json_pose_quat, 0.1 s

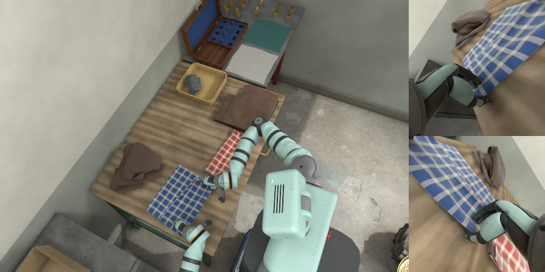R 453 -110 814, 0 -1 -100, 100 -2 0, 30, tips 13 18 104, 18 61 105, 3 61 105. L 474 116 813, 4 0 -100, -99 11 -4, 29, tips 13 -18 104, 18 -60 105, 4 -60 105. Base. Camera 196 309 2148, 26 -43 -86, -89 -45 -5
{"right": {"position": [0.453, -0.110, 0.814], "rotation": [0.003, 0.715, 0.699, -0.003], "gripper": 0.030, "thumb": [0.013, 0.018, 0.104], "index": [0.018, 0.061, 0.105], "middle": [0.003, 0.061, 0.105]}, "left": {"position": [0.474, 0.116, 0.813], "rotation": [0.012, -0.665, 0.746, -0.013], "gripper": 0.029, "thumb": [0.013, -0.018, 0.104], "index": [0.018, -0.060, 0.105], "middle": [0.004, -0.060, 0.105]}, "base": [0.000, 0.000, 0.000]}

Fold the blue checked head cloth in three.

{"right": {"position": [0.454, -0.110, 0.814], "gripper": 0.024, "thumb": [0.013, 0.023, 0.104], "index": [0.018, 0.057, 0.105], "middle": [0.003, 0.056, 0.105]}, "left": {"position": [0.476, 0.116, 0.813], "gripper": 0.023, "thumb": [0.013, -0.023, 0.104], "index": [0.018, -0.054, 0.105], "middle": [0.004, -0.056, 0.105]}}
